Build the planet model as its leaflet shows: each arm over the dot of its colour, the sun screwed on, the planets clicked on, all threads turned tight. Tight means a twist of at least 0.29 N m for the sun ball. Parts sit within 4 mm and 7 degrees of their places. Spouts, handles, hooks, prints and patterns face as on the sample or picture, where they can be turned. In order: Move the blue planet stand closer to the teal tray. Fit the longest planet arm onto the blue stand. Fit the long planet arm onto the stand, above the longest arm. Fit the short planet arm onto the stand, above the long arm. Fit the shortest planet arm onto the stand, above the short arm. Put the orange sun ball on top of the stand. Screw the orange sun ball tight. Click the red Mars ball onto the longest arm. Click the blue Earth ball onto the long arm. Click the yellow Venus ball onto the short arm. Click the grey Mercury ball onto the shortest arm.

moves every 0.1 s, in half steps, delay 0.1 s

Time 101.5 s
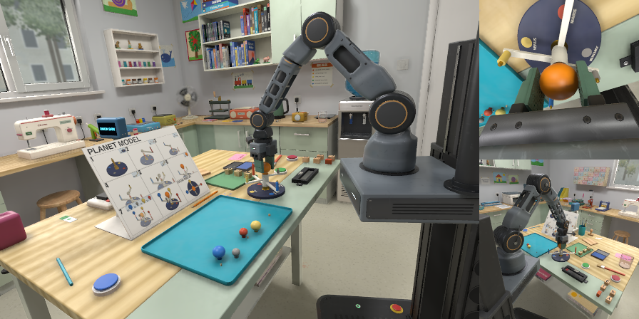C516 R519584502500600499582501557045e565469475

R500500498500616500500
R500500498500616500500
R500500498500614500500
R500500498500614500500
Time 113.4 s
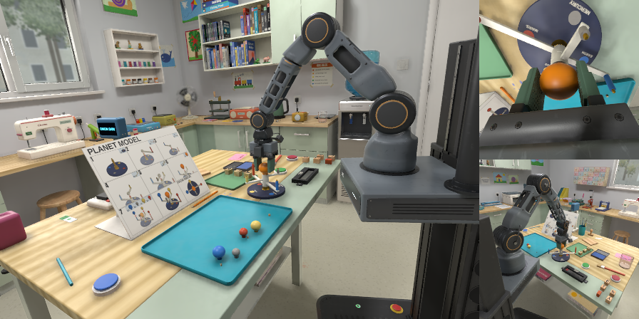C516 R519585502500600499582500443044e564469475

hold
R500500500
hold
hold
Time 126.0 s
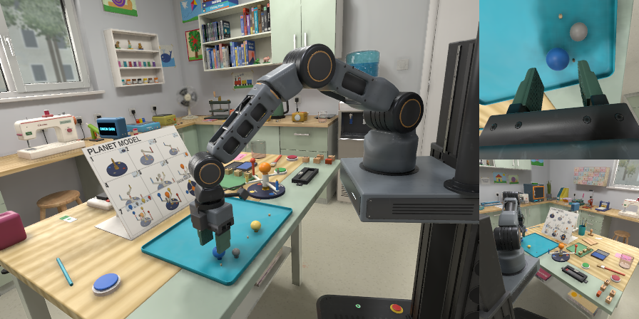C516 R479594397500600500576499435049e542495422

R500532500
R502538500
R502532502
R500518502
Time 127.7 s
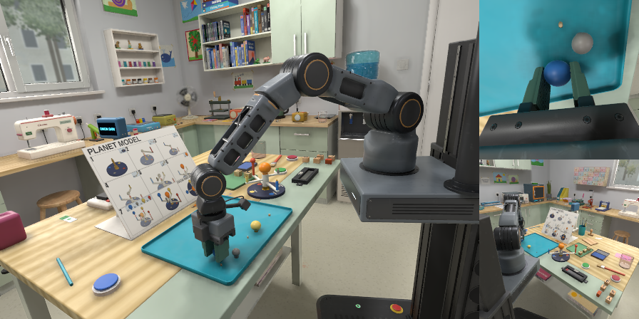C516 R479599399500600500576500435030e542495423

R545444574
R554448593
R561454602500498498500
R563462606
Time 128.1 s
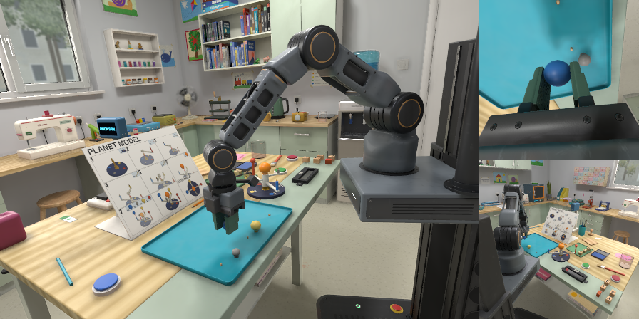C516 R487589412500600499576500435030e547482430

R563466606
R564468608
R564470608
R564474608
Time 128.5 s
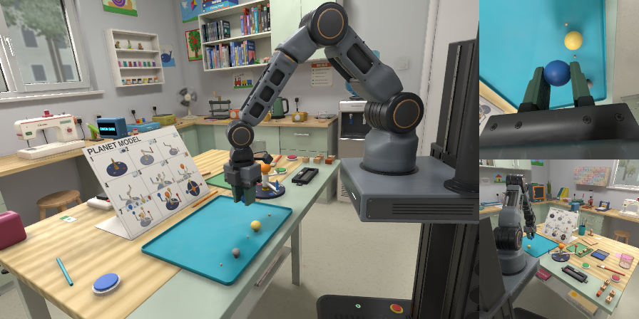C516 R502581437500600499577499436030e560467444

R564478608
R564482610
R564486610
R561494604
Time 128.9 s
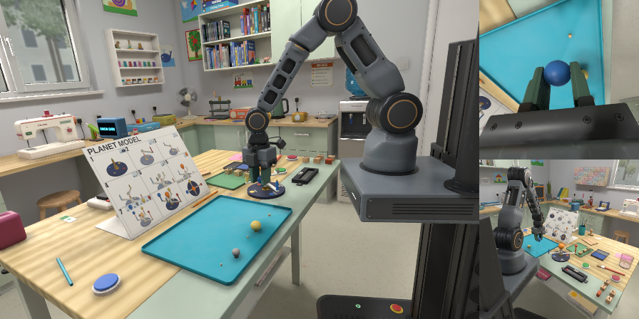C516 R515576459500600499577499436030e569461454

R554502591
R538512568
R524516542
R510514521
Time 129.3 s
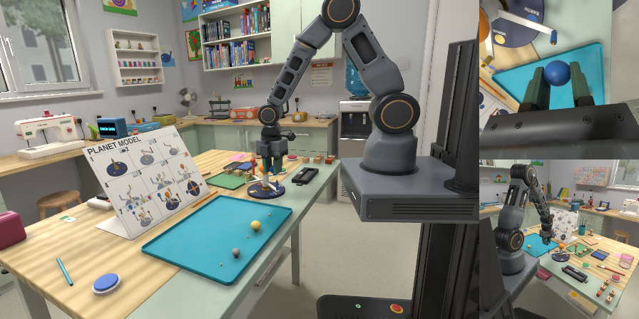C516 R525577476500600499577499436030e573460460

R503510508
hold
hold
hold
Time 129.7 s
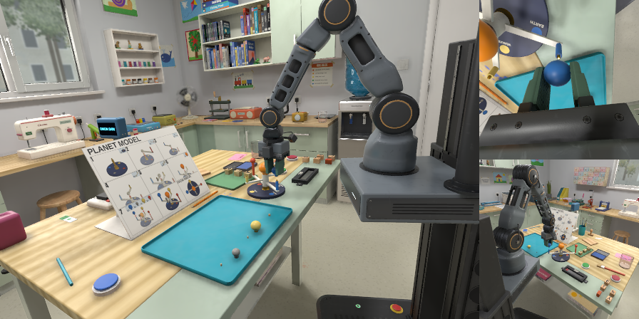C516 R526579477500600499577499436030e572460461

hold
R500504498
R502510498
R502512498
R500512500
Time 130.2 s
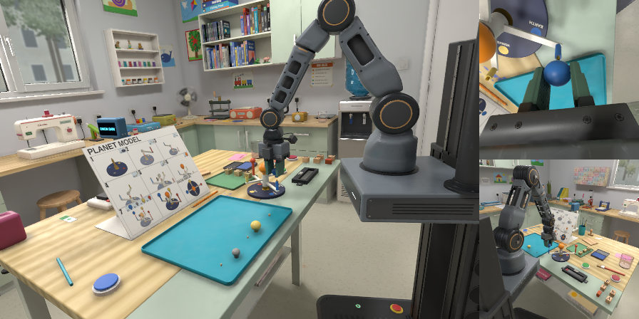C516 R526581477500600499577499436030e571461461

R500512500
R500512500
R500508500
R500506500
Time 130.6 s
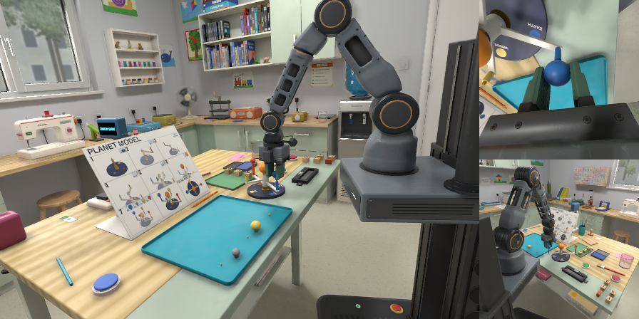C516 R526583477500600499577499436030e569462462

R500506500
R500506500
R500506500
R500508500
R500512500
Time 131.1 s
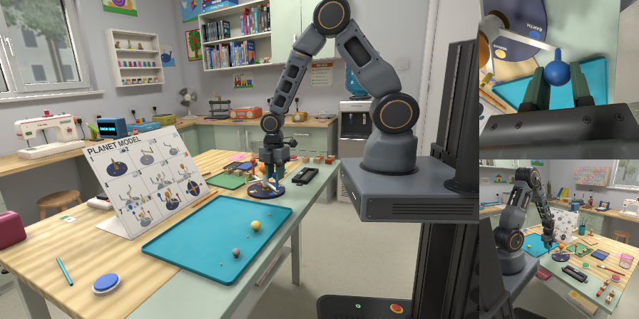C516 R526584477500600500577500436030e568462462

R500516500
R500518500
R500522500
hold
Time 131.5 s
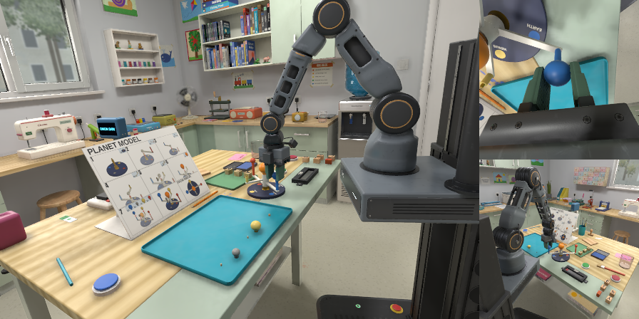C516 R526584477500600500577500436030e568463462

hold
R500512500
R500502500500500500514
R500500500
hold
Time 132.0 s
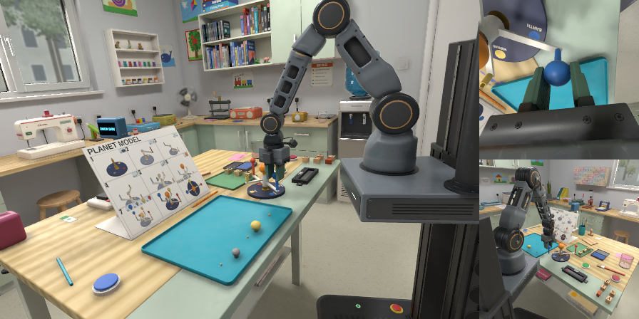C516 R526584477501600500577499436030e568463462

hold
hold
hold
R500496498
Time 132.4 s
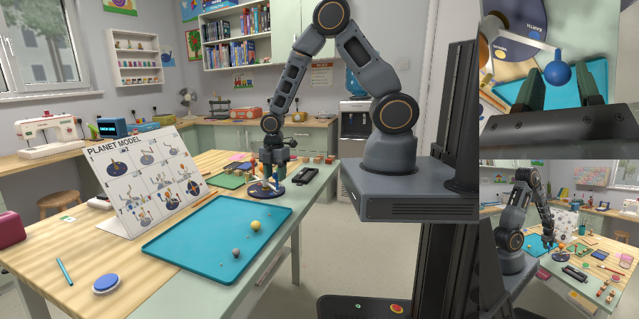C516 R526584477500600500577500436044e568462462

R497476494
R492456481500500500503
R477460446
R462480410
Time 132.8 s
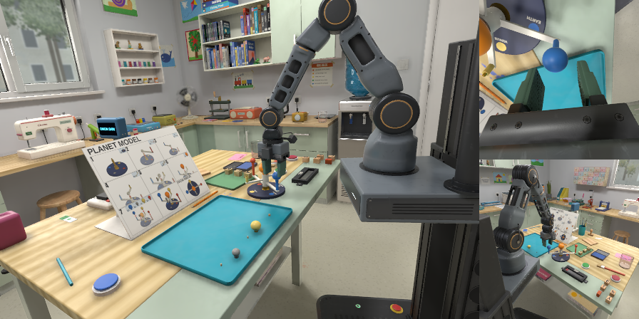C516 R525578474500600500577500436047e571460460

R452506389
R448524385
R450540385
R450548389
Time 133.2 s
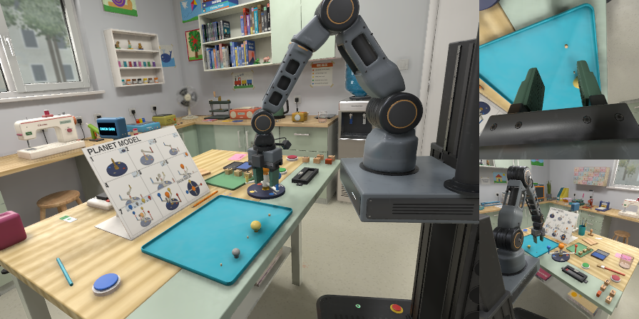C516 R514581449501600500577499436047e564464448

R455554400
R462554412
R474548437
R483538462
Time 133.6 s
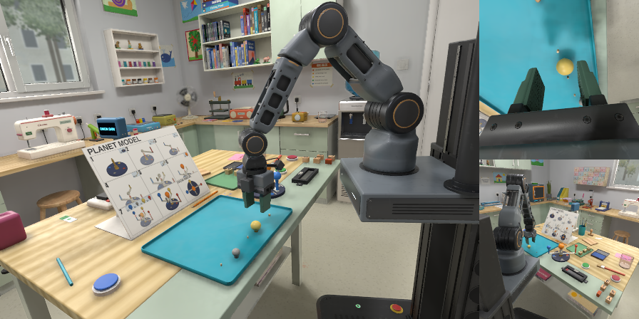C516 R506591431501600500577499436047e554473439

R491524483498500502500
R497514494
hold
hold
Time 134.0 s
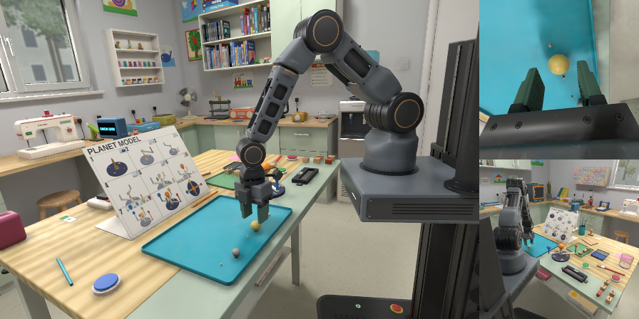C516 R505595428500600500577499436047e552475437

hold
R500516500
R500530500
R500536500
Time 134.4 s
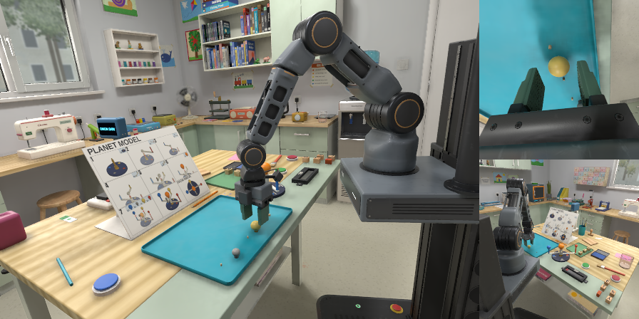C516 R505597428500600499577499436047e551476437

R500530500
R500518502
hold
R500500500
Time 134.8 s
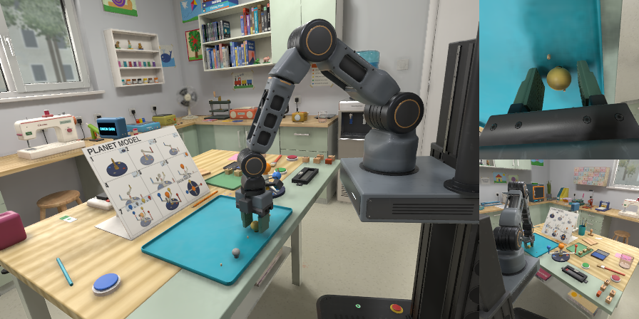C516 R505602429500600499577499436047e548480437

R500500500500500500460
R500500500500500500460
R500500500500500500460
hold
R500500500500500500460
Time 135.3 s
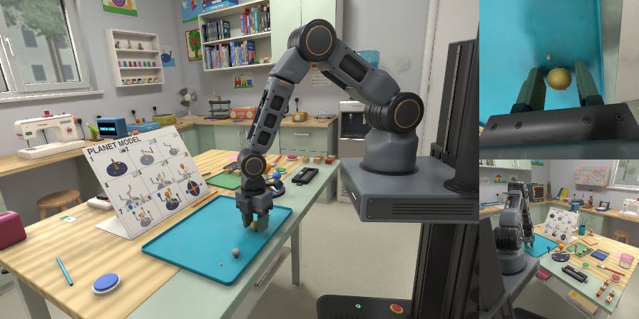C516 R505602428500600499577499436038e548480437

R500500500500500500467
hold
hold
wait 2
R499476510
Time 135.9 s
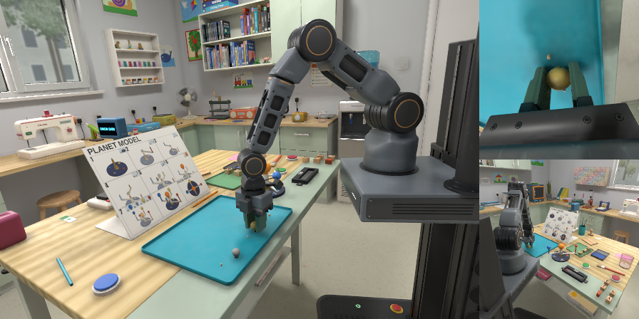C516 R505602428500600499577499436028e548480437

R500454524
R497440556
R494440586
R492444610
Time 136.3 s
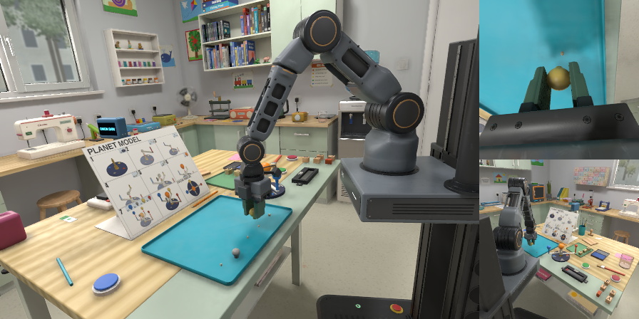C516 R504591439500600499577499436028e553473444

R495448618
R495454622
R493460624
R491466626
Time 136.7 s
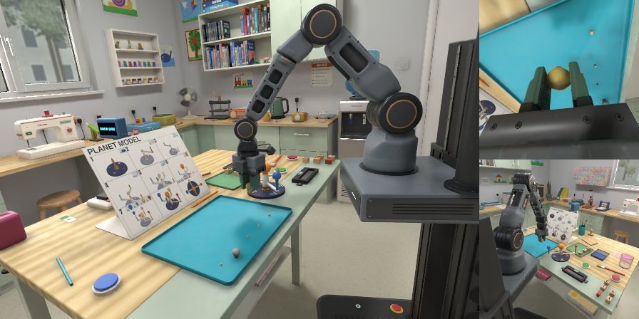C516 R503582461500600499577499436028e558469453

R493472626502502500500
R493480620
R494488608
R495502580
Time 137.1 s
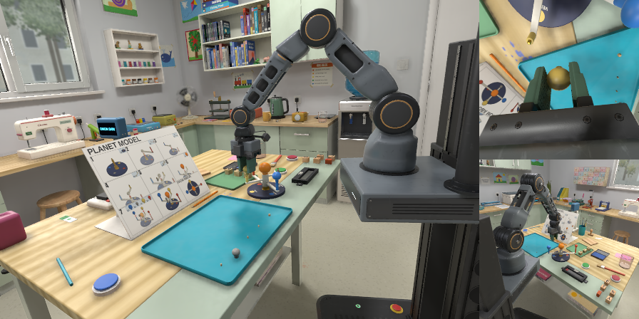C516 R502577489500600499576500435028e560470467

R495510550
R498512522
R499508508
hold
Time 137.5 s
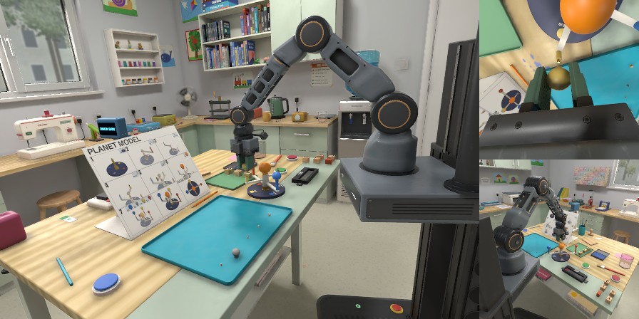C516 R501578495500600499576500435028e559472470

R500502500
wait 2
R500502500
R498508500
R498512500
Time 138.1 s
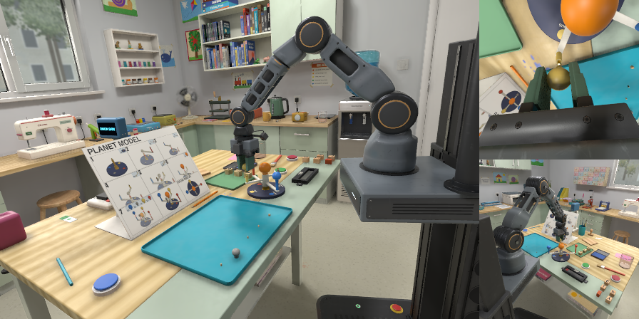C516 R501580496500600499576500435028e558472470

R500512500
R500510500
R500512500
R500510500
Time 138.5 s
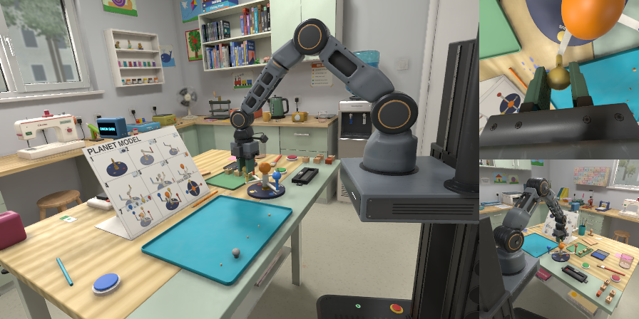C516 R501582496500600499576500435028e557474471

R500508500
R500506500
R500506500
R500506500
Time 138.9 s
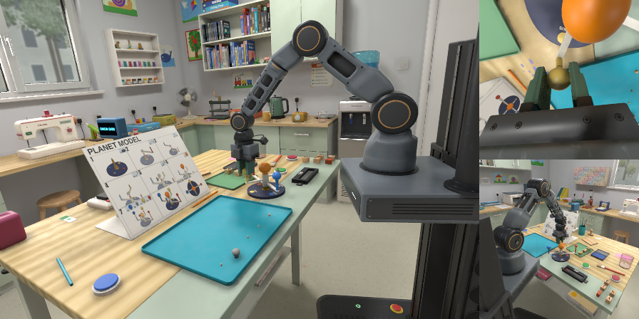C516 R501583496500600499576500435028e556474471

R500506500
R500508500
R500514500
R500518500
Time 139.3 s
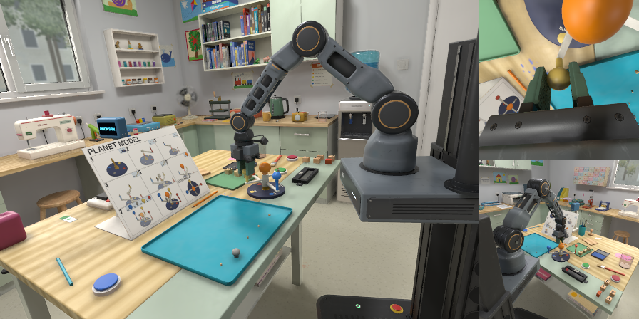C516 R501584496500600499576500435028e556475471

R500520500
R500522500
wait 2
R500512500
R500502500500500500514
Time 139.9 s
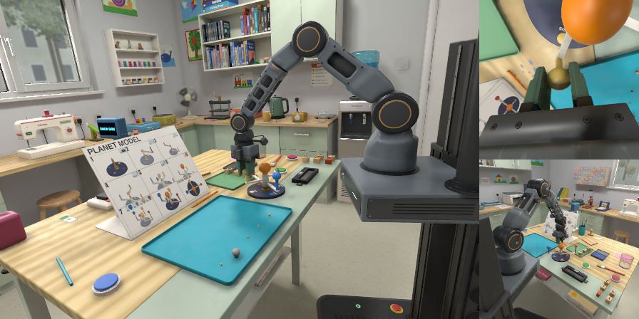C516 R501584496500600499576500435028e556475471

R500500500
hold
hold
hold
